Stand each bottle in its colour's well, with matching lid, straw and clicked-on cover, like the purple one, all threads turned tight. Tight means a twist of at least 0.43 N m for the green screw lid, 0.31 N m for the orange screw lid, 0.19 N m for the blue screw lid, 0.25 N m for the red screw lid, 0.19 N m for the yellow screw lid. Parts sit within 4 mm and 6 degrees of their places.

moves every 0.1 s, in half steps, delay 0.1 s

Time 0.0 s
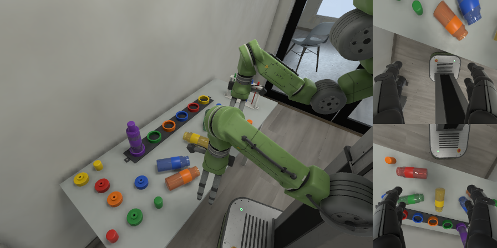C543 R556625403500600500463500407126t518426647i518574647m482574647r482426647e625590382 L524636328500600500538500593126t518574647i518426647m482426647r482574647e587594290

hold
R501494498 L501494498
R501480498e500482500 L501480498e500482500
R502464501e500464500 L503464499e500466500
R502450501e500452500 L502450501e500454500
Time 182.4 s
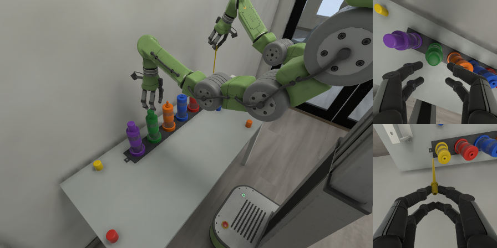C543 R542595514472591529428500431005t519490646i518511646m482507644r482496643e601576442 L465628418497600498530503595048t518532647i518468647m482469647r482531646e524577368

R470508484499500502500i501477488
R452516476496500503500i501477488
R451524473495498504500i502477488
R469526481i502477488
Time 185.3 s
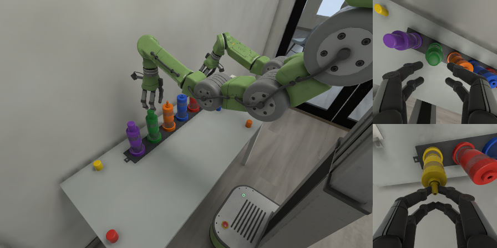C543 R532640509470592527428497431005t518490646i518511646m482507644r482496643e602591435 L466628418497600498530503595048t518532647i518468647m482469647r482531646e524577367

Rt500499500i500501500m500501500r500499500 L583502512500518500500
Rt500498499i500501499m500502499r500498499 L603504516498524499500
Rt500498500i500502500m500502500r500498500 L611508518498526499500
R503494499t500494500i500506500m500507501r500491501 L614512517499528497500
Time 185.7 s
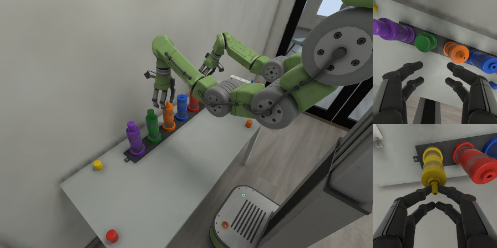C543 R532639509470592527428497431010t518487646i518514646m482509644r482494644e602591435 L480628421496600498542503591048t518532647i518468647m482469647r482531646e533583366

R501486498m500508502r500490502 L614518517499528497500
R500468500m500507502r500491502 L613520519499528497500
R502448501t501498500m500505501 L611524518499528497500
R507434513m500503501r500497501 L609528517499528497500
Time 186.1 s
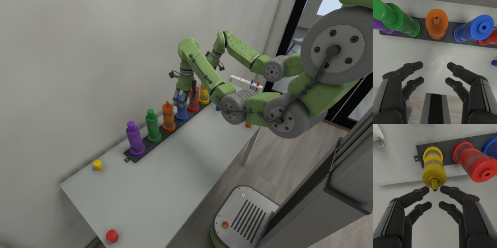C543 R532636509470592527428497430021t518482646i518519646m482516646r482484645e602590435 L504632425496600498560503580048t518532647i518468647m482469647r482531646e546588362

R513430530r500498501 L608532516499526497500
R520432546 L607534518499526497500
R525438555 L607538518502528497500
R528446561r500499500 L607538518502528497500
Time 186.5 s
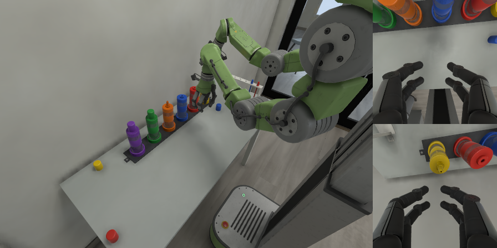C543 R534623515470591527428497431023t519481646i518519646m482519646r482481646e601585440 L527638429497600498574503567048t518532647i518468647m482469647r482531646e556593360

R528450566 L606540515501528498500
R530456569 L605538517501528498500
R532464570 L608538516501528498500
R533474573 L608538516501526498500
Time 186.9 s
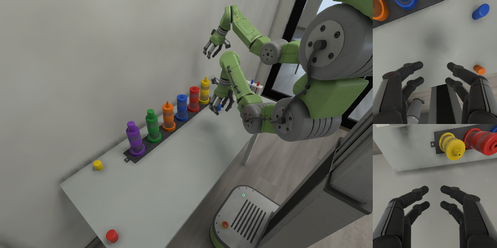C543 R540613529470592526428496430023t519481646i518519646m482519646r482481646e600577451 L550647433498600499587503550048t518532647i518468647m482469647r482531646e564596359

R532478575 L606538515501526498500
R533484573 L605536517502528497500
R531490568 L605538517502528497500
R525492555 L605538517502528497500
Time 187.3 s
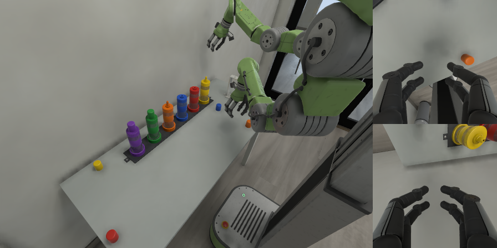C543 R547608546470592526428496430023t519481646i518519646m482519646r482481646e601567462 L572655437498600499595502532048t518532647i518468647m482469647r482531646e570597360

R516494537 L601536515501526498500
R511496517 L589530513501522498500
R504498505 L564522508502516497500
R501496498 L537512504502510497500
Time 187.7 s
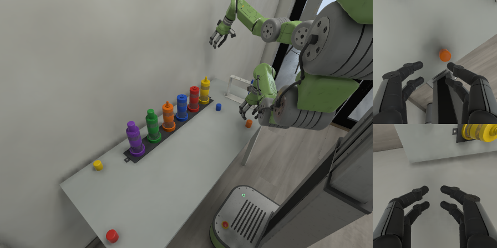C543 R551608555470592526428496430023t519481646i518519646m482519646r482480646e602561468 L591662441499600499599502515048t518532647i518468647m482469647r482531646e578596366

L513504501
hold
hold
hold
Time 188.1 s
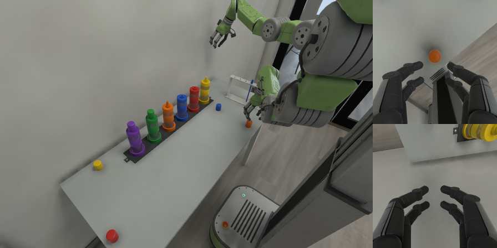C543 R551608555470592527428497430023t519481646i518519646m482519646r482480646e602560468 L598665442500600499600500509048t518532647i518468647m482469647r482531646e580596367

hold
hold
R501496494
hold
hold
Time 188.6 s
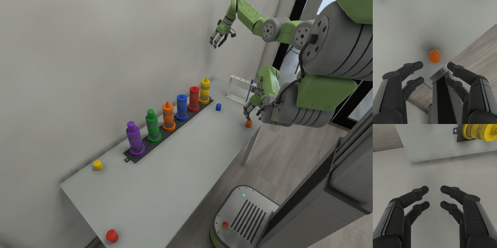C543 R551608555470592527428497431023t519481646i518519646m482519646r482480646e602561468 L598665442500600500600500509048t518532647i518468647m482469647r482531646e580596367

hold
L501514498502502501500
L503530499
L501550498
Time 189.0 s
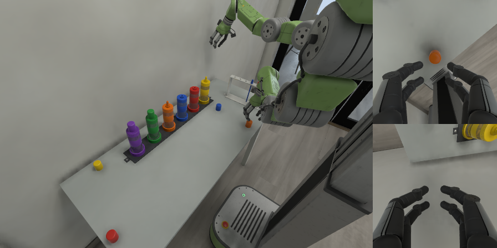C543 R551608555470592527428497431023t519481646i518519646m482519646r482480646e602561468 L598667442500600500600500508048t518532647i518468647m482469647r482531646e580596367

L501560498
L499552497
L501532498
L499514497
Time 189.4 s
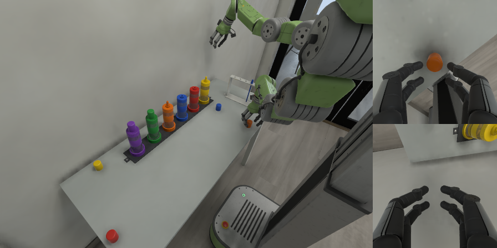C543 R551608555470592527428497431023t519481646i518519646m482519646r482480646e602561468 L598678442500600500600500508048t518532647i518468647m482469647r482531646e580596369

hold
hold
hold
L501500498t500494500i500506500m500506500r500495500
L501502498t500489500i500511500m500511500r500489500
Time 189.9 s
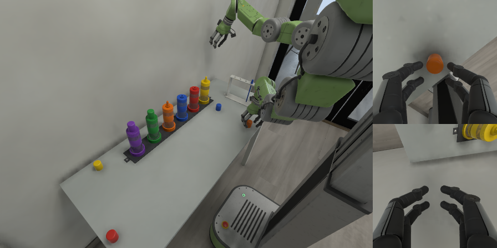C543 R551608555470592527428497431023t519481646i518519646m482519646r482480646e602561468 L598679442500600500600500508048t518532647i518468647m482469647r482531646e580596369

Lt500488500i500512500m500512500r500488500
Lt500490500i500511500m500511500r500489500
Lt500487495i500520492m500518493r500482493
L499498497t500469483i500544473m500539475r500461476
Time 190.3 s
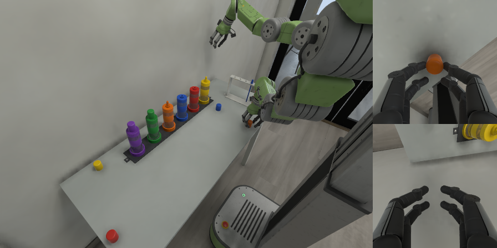C543 R551608555470592527428497431023t519481646i518519646m482519646r482480646e602561468 L598680442500600500600500508030t518522647i518476647m482479647r482521647e580596370

L499484497t500457470i500557452m500547458r500453458
L497464498t501459472i500554457m500536470r500464470
R508498490500502500500 L483440497500496500500t501455469i500558451m500539467r500461467
R517496482500504500500 L465424497500488500500t500455468i500560448m500540465r500460465
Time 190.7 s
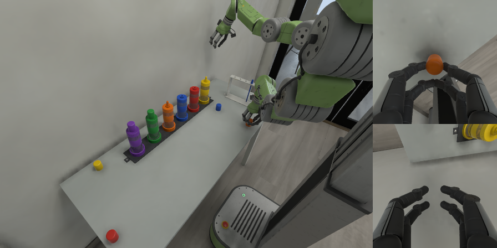C543 R551608555470592527428497431023t519481646i518519646m482519646r482480646e602561468 L598676442500600500600500508026t518520646i518478646m482496639r482505639e580596369

R531496469500508500500 L436430496500474500500i500560447m500541464r500459464
R544496458500512500500 L411444496499464502500
R553500449500514500500 L399454497499458502500
R560500446501514498500 L397454496499456502500
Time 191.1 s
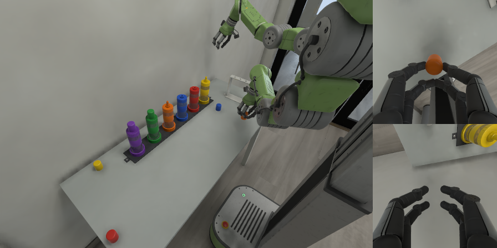C543 R557607550471591528424497435023t519481646i518519646m482519646r482480646e605568463 L586663442500600501597500524026t518519645i518477646m482496640r482505640e575597365

R565500445501516498500 L396456497498454499500
R566500443501516498500 L396456497498454499500
R564506442498516499500 L397456496499454502500
R563510444498516499500e532530447 L399456497499454502500e480494507
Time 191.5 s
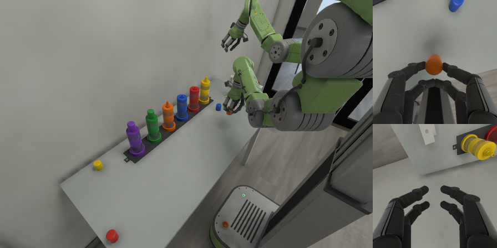C543 R568608540474591532418498442023t519481646i518519646m482519646r482480646e612579452 L567655442501600500586499551026t517519645i518477646m482496640r482505640e567596365

R563514444499516497500 L399456497499454502500
R563520444499516497500 L398454498499454502500
R561524447499516497500 L397456496499454502500
R559530448500516500500 L397456496500456500500
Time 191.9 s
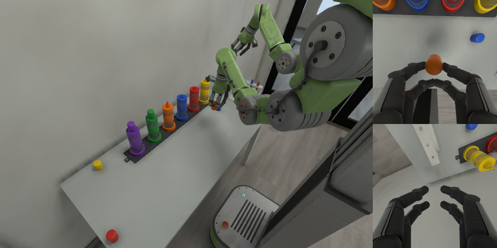C543 R583611528480591535412498453023t519481646i518519646m482519646r482480646e619586439 L543644442500600500561500579026t517519645i518477646m482496640r482505640e560594367

R558534450501516498500 L399456497500456500500
R558540450499516497500 L399456497499456502500
R555544450499516497500 L399454497499456502500
R551546453500516500500 L399454497500456500500
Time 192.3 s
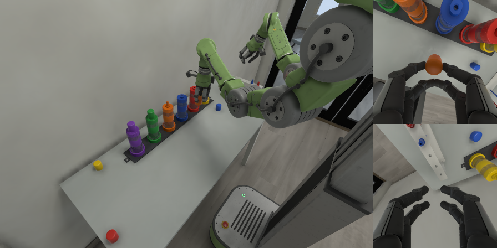C543 R595618517484591538407499464023t519481646i518519646m482519646r482480646e625593426 L521635442500600500533500595026t517519645i518477646m482496640r482505640e550588372

R544546458500516500500 L403456497502456501500
R537542466499514497500 L408460497501458503500
R527532476501510498500 L429468497499468502500
R516520484 L456478496500480500500t501456470i500561446m500541462
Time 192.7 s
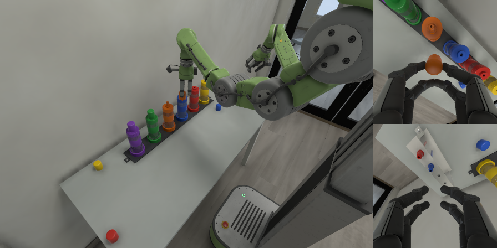C543 R604627510488591539404499473023t519481646i518519646m482519646r482480646e629598414 L503628442500600500505500600026t517519645i518477646m482496640r482505640e539580377

R508508490500502500500 L481490497
L495494497501498503500
hold
hold
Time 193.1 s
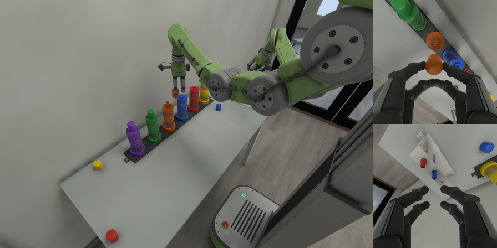C543 R607630507490591540403500477023t519481646i518519646m482519646r482480646e630599411 L494624442500600500492500600026t518519645i518477646m482496640r482505640e535577378

R501510498 L488502498500500500500
R500524500499500497500 L471510498
R500540500 L455528495498500499500
R498548499 L447544493497500501500
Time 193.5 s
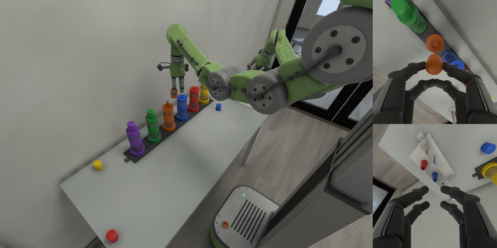C543 R608633507491591539403500477023t519481646i518519646m482519646r482480646e630600411 L492625442500600499492500600026t518519645i518477646m482496640r482505640e534576379

R499542497 L462552495
R502526497 L486550497499500502500
R503512495 L500540496
L504532497
